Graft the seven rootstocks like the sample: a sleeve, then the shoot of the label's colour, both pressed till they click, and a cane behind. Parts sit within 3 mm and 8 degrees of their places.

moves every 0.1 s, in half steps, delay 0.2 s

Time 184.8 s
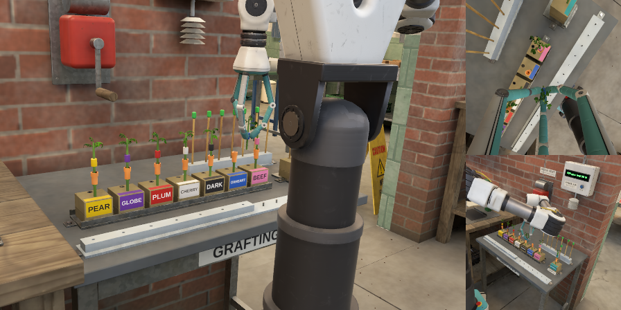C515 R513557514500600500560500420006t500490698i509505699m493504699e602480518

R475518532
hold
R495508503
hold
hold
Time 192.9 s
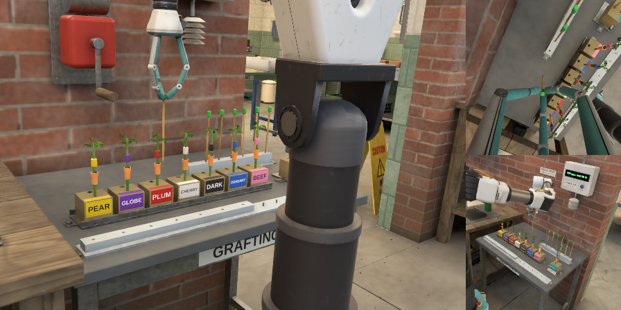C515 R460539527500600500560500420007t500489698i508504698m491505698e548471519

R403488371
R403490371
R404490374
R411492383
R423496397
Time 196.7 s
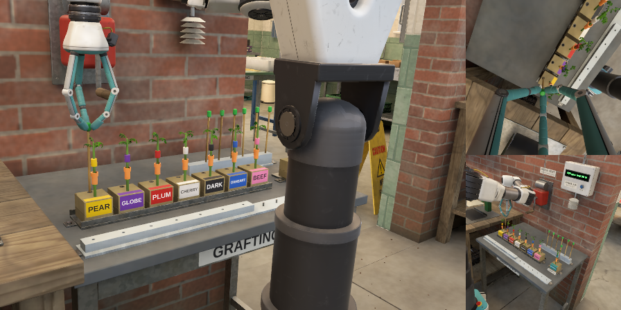C515 R431549476500600500560500420008t500488699i508504699m491505698e517477500

hold
Ri497498499
hold
Rt500502499i498498499m503498499
Rt500501500i499500500m501499500
Rt500499500i500501500m499500500
Rt500499500i501501500m499501500
Rt500498500i502501500m498501500
Rt500497500i503501500m498501500
R499494496t500494500i506504500m495503500
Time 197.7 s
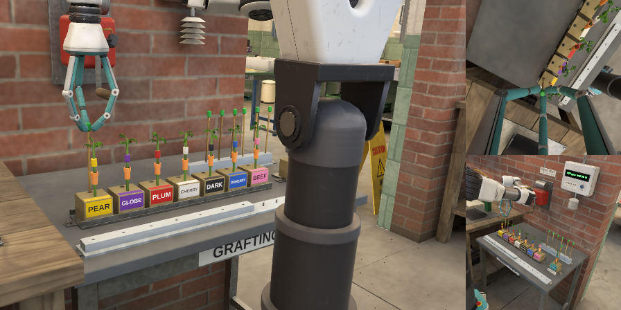C515 R431549476500600500560500420011t500487699i509505699m490505699e517478500

R499478496t500494500i507504500m494504500
R500464498i506504500
R507454509i504502501m497502501
R518456525t500499500
R538466553
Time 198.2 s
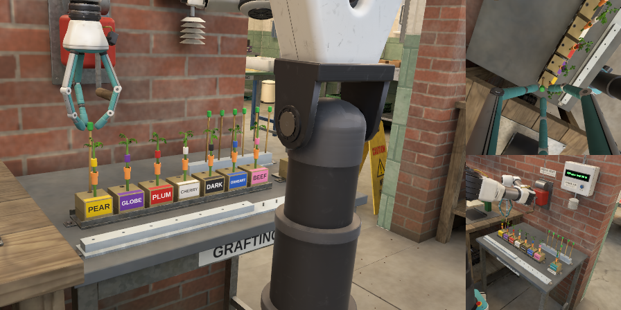C515 R431547476500600500560500420027t500479699i517510699m483509699e517477500

R558478580
R575492601
R583500614e593506555
R587504619
R587504619
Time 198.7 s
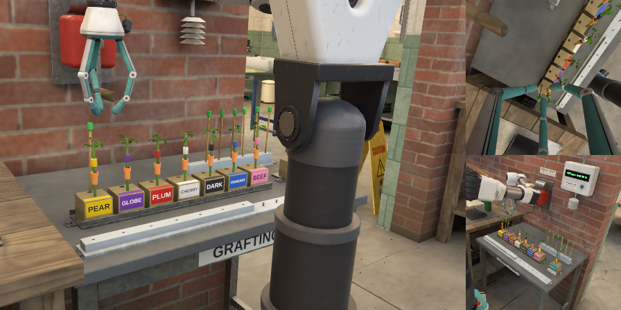C515 R438541487500600500560500420030t500479699i519511700m482510700e525474507

R587504619
R587504619
R587506619
R586506621
R584504620
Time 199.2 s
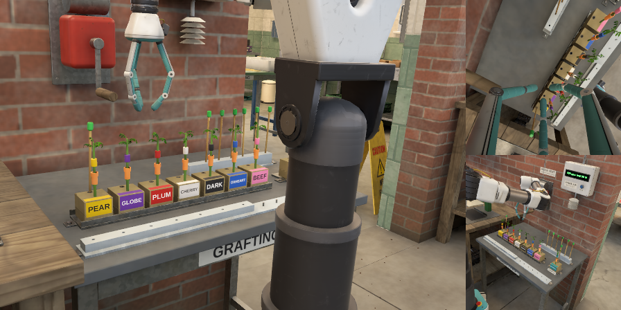C515 R455542510500600500560500420030t500479699i519511700m482510700e544474517

R584504620
R587504619
R587506619
R583506614
R578506609
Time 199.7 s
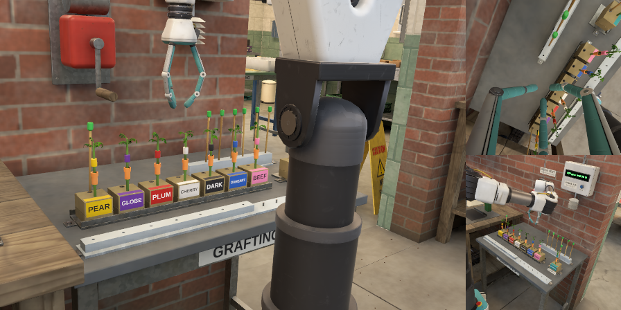C515 R472544534500600500560500420030t500479699i519511700m482510700e560473521

R567510591
R554514571
R534520544
R519522523
R507516507
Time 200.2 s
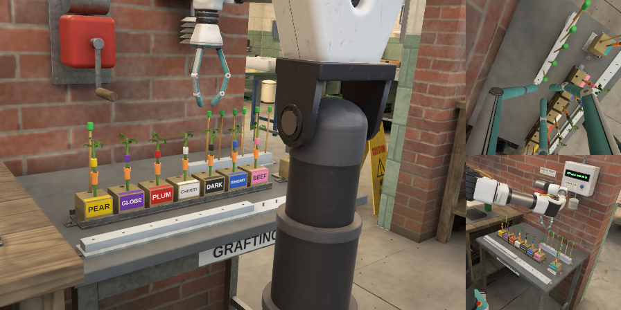C515 R486546555500600499560500420030t500479699i519511700m482510700e570472523

hold
R500502498
hold
hold
hold
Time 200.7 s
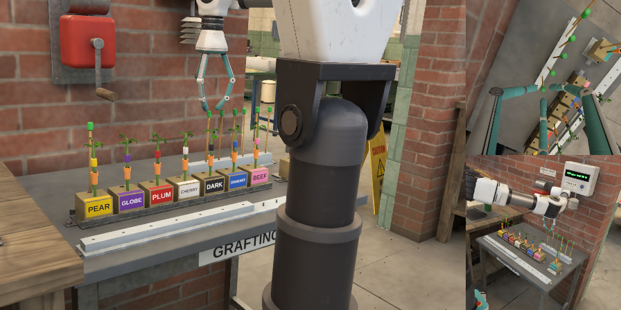C515 R489549558500600500560500420030t500479699i519511700m482510700e571473523

R499512496t500502500i497498500m503499500
R499522496t500508500i492496500m508496500
R499526496i494497500m505497500
R498520498t500504499i494496498m506496498
Rt500501500i498499500m502499500
Ri499499500m501500500
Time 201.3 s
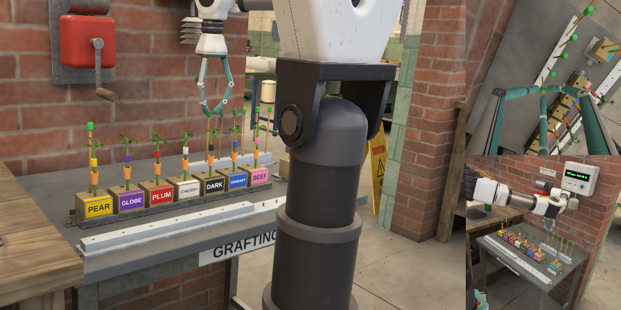C515 R489552558500600500560500420016t500485699i513508700m488507700e570474522

Rt500504499i495497499m505497499
Rt500501500i499499500m501499500
Ri499500500
R498498498t500504499i495497498m505497498
R496496497t500509497i489494495m511494495
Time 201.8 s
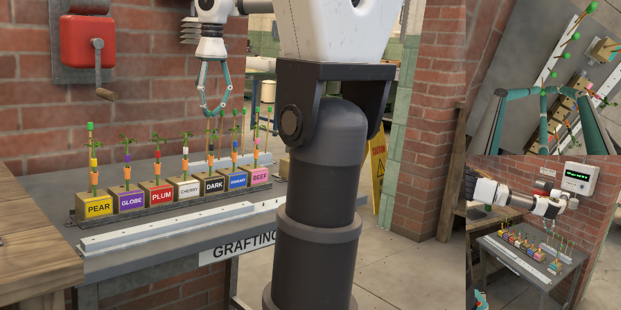C515 R489554558500600500560500420010t500487699i509505699m491505699e570475522

R494492497
R494484497i490494496m510494496
R494476497
R496460497
R497448495
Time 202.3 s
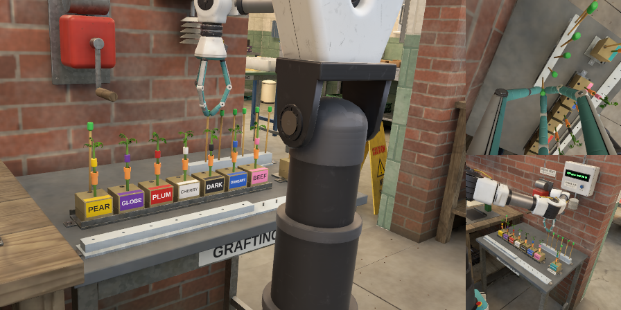C515 R488553558500600500560500420007t500488698i508505698m492505698e570474522

R494442489
R485442477
R467452452
R445462425
R427474400
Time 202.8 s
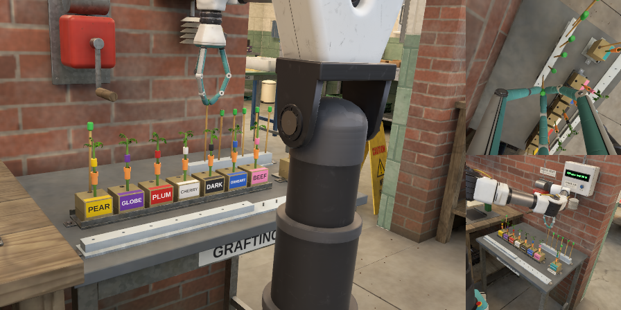C515 R487546558500600500560500420007t500488698i508505698m492505698e570471523

R415480385
R412486379
R412486377
R412488377
R410488377
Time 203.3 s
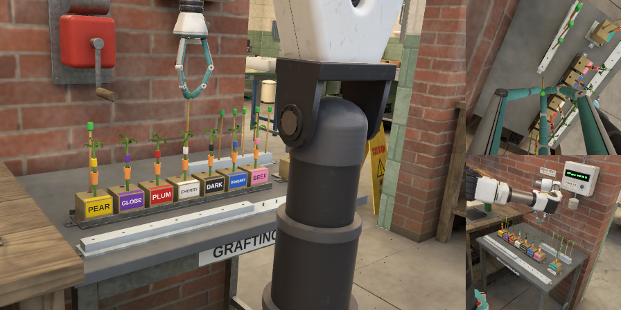C515 R474539540500600500560500420007t500488698i508505698m492505698e561470522

R410488377
R410488377
R412488377
R414490379
R420494388
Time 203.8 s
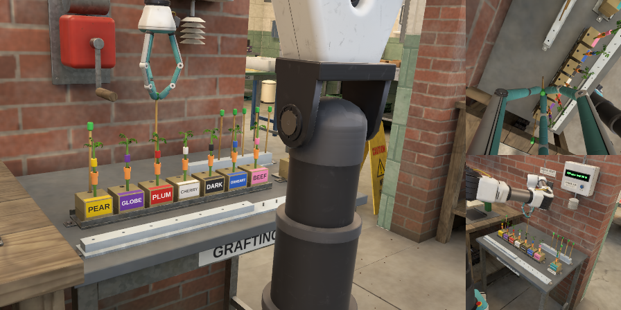C515 R459538519500600500560500420007t500488698i508505698m492505698e546470518

R430498404
R447502425
R464506448
R481506469
hold
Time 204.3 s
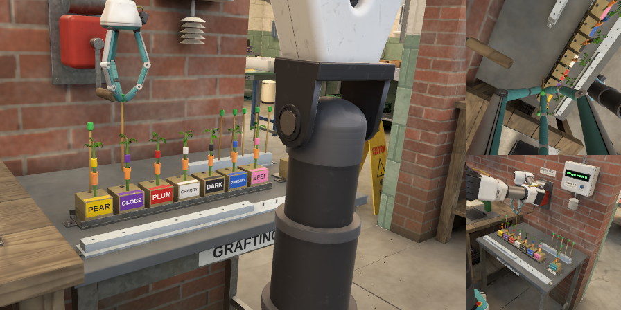C515 R442537497500600500560500420007t500488698i508505698m492505698e530470511

R497500493
hold
hold
R503498494
R506498489
R513500480
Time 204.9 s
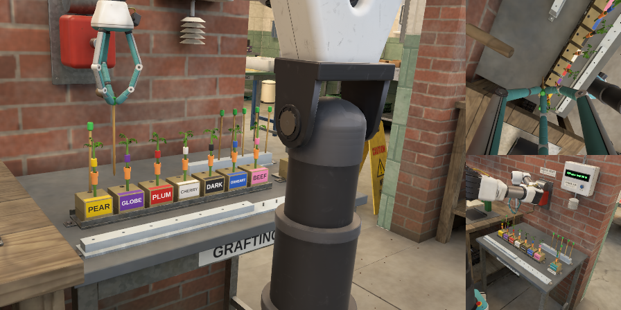C515 R440538493500600500560500420007t500488698i508505698m492505698e527471509

R520500473e512514504
R526502466
R528506464
R523510471
R515516480
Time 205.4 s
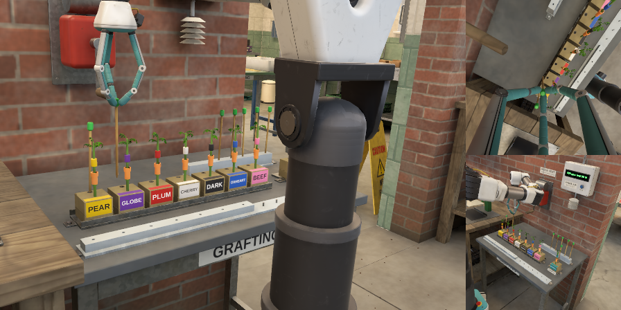C515 R442538490500600500560500420007t500488698i508505698m492505698e529472510

R508520489t500508497i491493496m509494496
R503522492
R501516496
R499510496
hold
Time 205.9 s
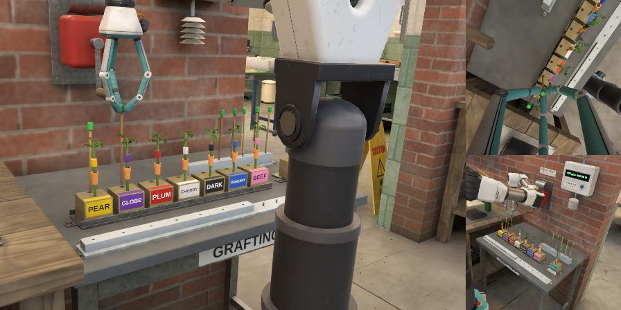C515 R445541487500600500560500420007t500489698i508505698m492505698e531475510

hold
hold
hold
R499512494t500506498i493495497m507495497
R498526490t500505498i494496498m505495498
R498534488t500504499i495496499m504496499
